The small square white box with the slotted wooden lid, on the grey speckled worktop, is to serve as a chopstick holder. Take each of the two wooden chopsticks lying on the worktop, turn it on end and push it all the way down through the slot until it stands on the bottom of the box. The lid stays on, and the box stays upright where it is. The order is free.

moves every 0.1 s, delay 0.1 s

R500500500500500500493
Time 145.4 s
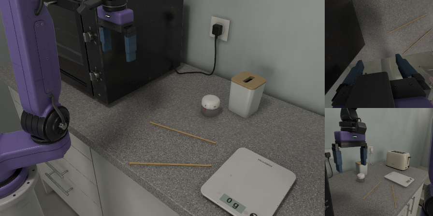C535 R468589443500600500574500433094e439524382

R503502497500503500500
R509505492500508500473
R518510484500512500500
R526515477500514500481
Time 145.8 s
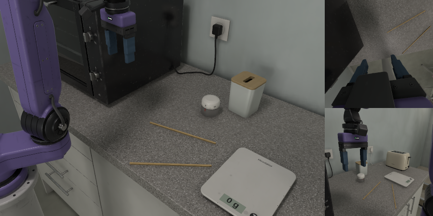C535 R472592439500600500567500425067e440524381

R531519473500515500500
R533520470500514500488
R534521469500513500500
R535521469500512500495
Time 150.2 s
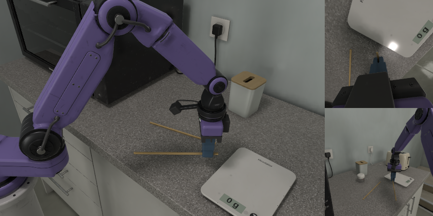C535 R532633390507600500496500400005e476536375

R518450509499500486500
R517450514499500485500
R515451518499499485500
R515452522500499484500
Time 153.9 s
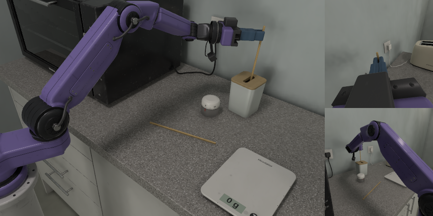C535 R578586463600505499499495400005e477555420

R498534499
R499526498
R499517499
R499510500
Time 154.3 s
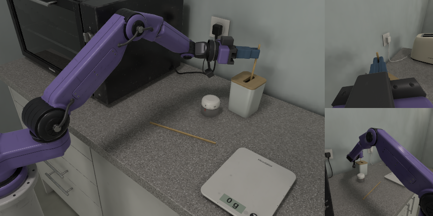C535 R577597462600505499499495400005e480560421

R500506500
hold
hold
R500502500500500500518
R500500500
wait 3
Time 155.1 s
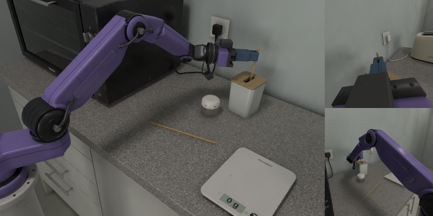C535 R577598462600505499499495400015e480561422

hold
hold
hold
R491490500
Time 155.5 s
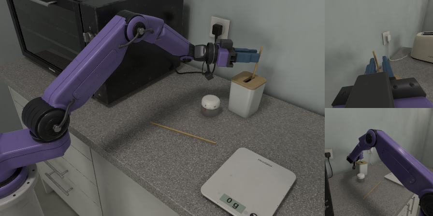C535 R577599462600505499499495400023e480561422

R482481499500501501500
R478482496501502505500
R479488491502502509500
R483498489504503513500
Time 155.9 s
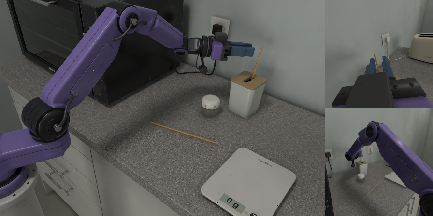C535 R569592461599510497498497400023e473550418

R489507487504505516503
R490512485504505517500
R490514482504505517506
R489515481505505517500
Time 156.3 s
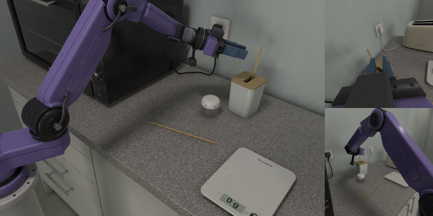C535 R564595454594534492491502400023e469544414

R487516480505504517503
R486517479504504517500
R485518477504505517500
R485518477504505517500
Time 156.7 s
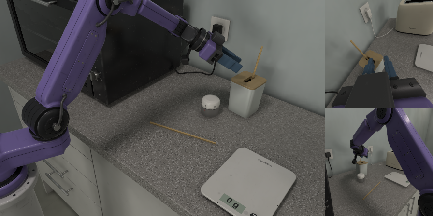C535 R558602445581557490484506402031e467539408

R484518477504505517500
R484519476505505517500
R484519476505505517500
R484518477504505517500
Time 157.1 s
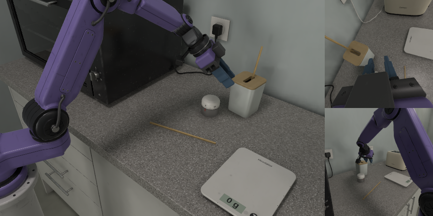C535 R550611435563577490475508404031e468537402

R484519478504505518500
R484519480504504518500
R485519481504504517500
R485518482505505517500
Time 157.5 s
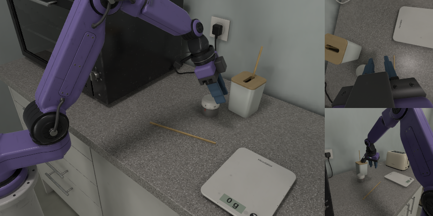C535 R543619426540591492467506406031e471537396

R486518484505505517500
R488517486504505517500
R489517488504505517500
R490518490504504515500
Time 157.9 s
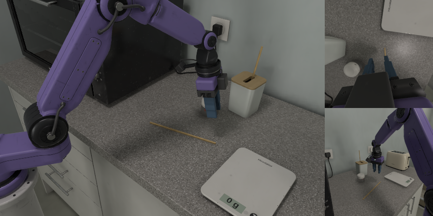C535 R537627419514599496458503409031e477540392

R492519492503503511500
R496517495501501506500
R499514499500500502500
R500509500
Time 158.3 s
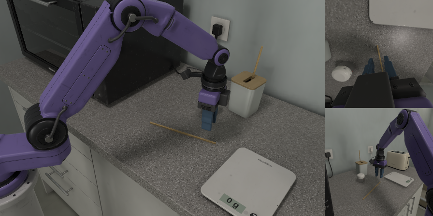C535 R534635416500600500455500411031e482543392

hold
R500501500
hold
hold
hold
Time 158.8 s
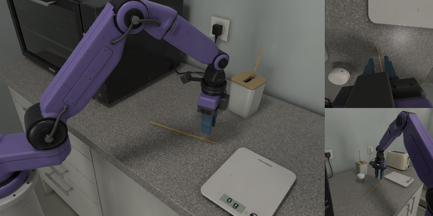C535 R534636416500600500455500411031e482544392

R500511500
R500523500
R500527500
R500524500
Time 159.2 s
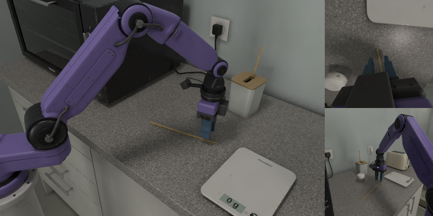C535 R534645416500600500455500411031e485547393

R500515500
R500507500
hold
R500501500
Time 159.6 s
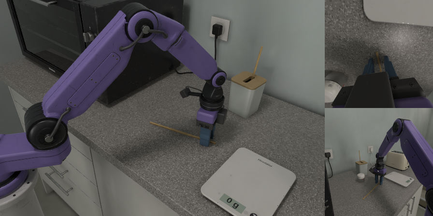C535 R534649416500600500455500411031e487549394

R500500500500500500469
hold
hold
hold
hold
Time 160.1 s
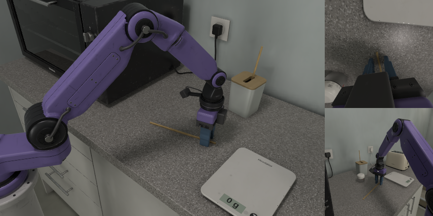C535 R534649416500600500455500411005e487549394

hold
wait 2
R500486500
R501471500
R502459501499500496500
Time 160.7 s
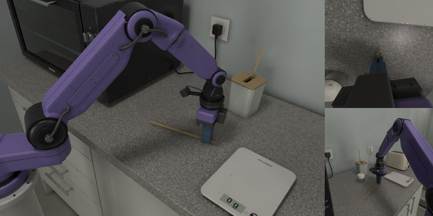C535 R534645416500600500455500411005e485546393

R503453501497499491500e476478492
R505449502495499488500
R508448504495499486500
R509448507494499485500
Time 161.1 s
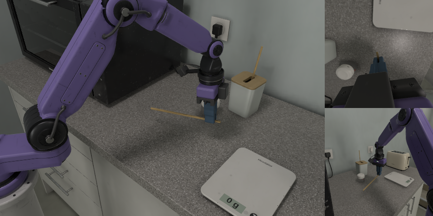C535 R536623417515599495456502410005e473536391

R511448509494499485500
R513449512494499484500
R515450514494499483500
R516452516494499482500
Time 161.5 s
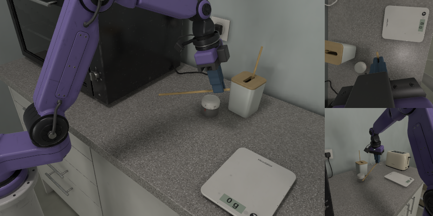C535 R542600421538591486458504409005e464532393

R516454518494499482500
R517458520493498483500
R518462521493498483500
R518466521494499482500
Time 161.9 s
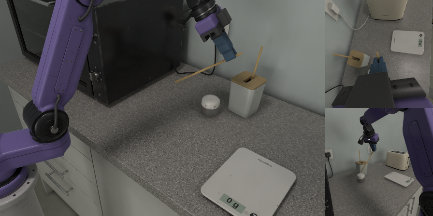C535 R549580429561576479462505408005e462533400

R518470521494499482500
R518474522494498482500
R517477522494498482500
R516481521494498482500
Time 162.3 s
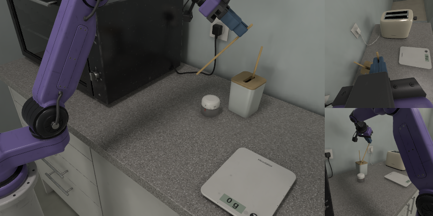C535 R557567439580555474465507407005e463536408

R515484520494499482500
R514487519494499482500
R513490518493498483500
R511493516493498483500
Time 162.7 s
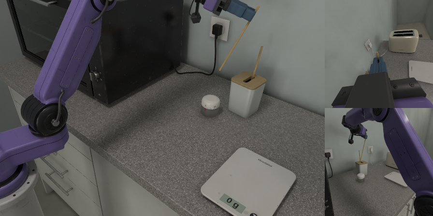C535 R564560447592528471468506405005e465541416

R509496514494498482500
R508501511495499484500
R506504508495499487500
R503508506497499492500
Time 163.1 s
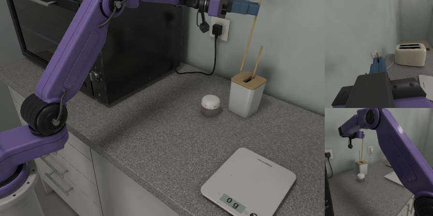C535 R568559453596502472472505404005e469547421

R502512503
R501510501
R500504499500500500500
hold
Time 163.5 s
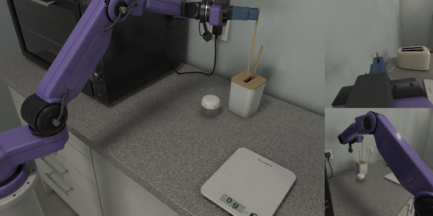C535 R569563455596497473473505404005e470548422

hold
hold
R501507500
R501513501
R501517501
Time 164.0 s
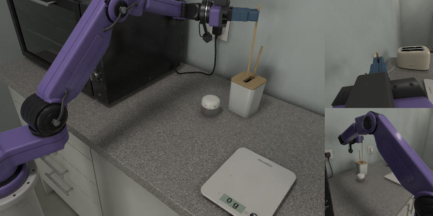C535 R569565454596497473473505404005e470549422

R501519501
R501525500
R501532501
R501536501
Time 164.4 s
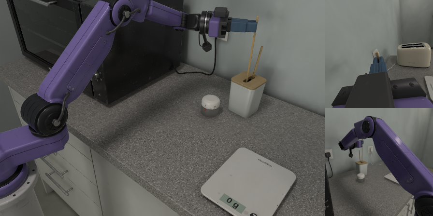C535 R569575455596497473473505404005e473553424

R501538502
R501537502
R501534502
R501526501
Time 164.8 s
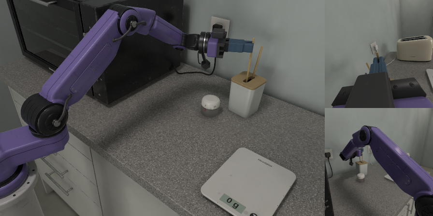C535 R570592455596497473473505404005e476561428

R501517500
R501510500
R500506500
hold
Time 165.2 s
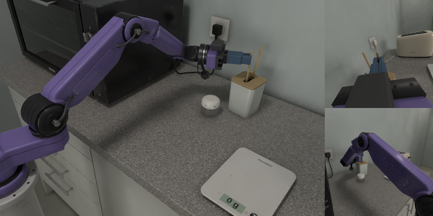C535 R570598456596497473473505404005e477564429

hold
hold
R500501501500500501518
hold
R500500500
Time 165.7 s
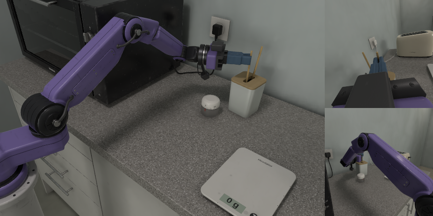C535 R570598456596497472473505404005e477564429

R500500500500500500500
hold
hold
hold
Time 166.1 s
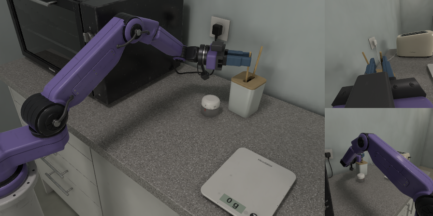C535 R570599456596497472473505404023e477564429

hold
R491491503
R482480505
R480469506
R483461504
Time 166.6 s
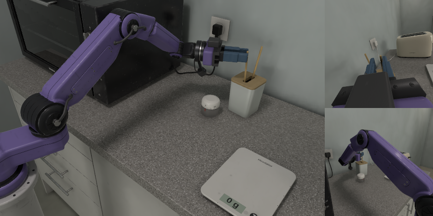C535 R565593457596497473473505404023e472558428

R488457503
R494457502
R498468500
R499482500
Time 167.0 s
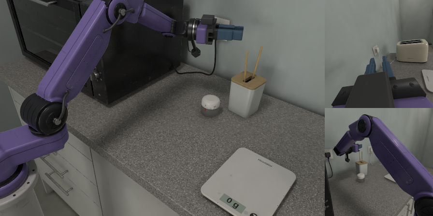C535 R560574459596497473473505404023e467549425

R500492500
hold
hold
hold
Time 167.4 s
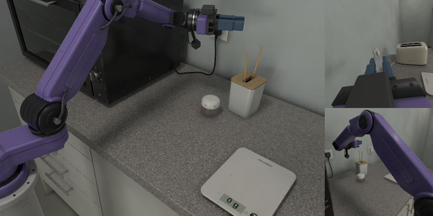C535 R560571459596497472473505404023e466549425

hold
hold
hold
hold
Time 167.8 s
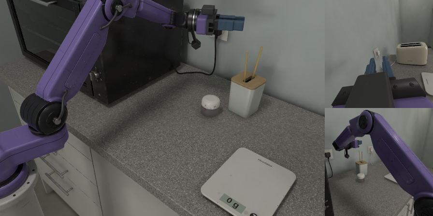C535 R560571458596497472473505404023e467549425

hold
hold
hold
hold
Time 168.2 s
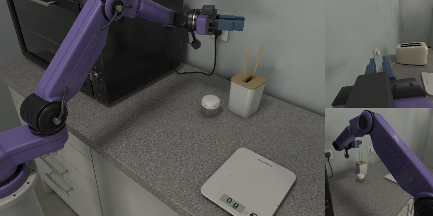C535 R560571458596497472473505404023e467549425

done
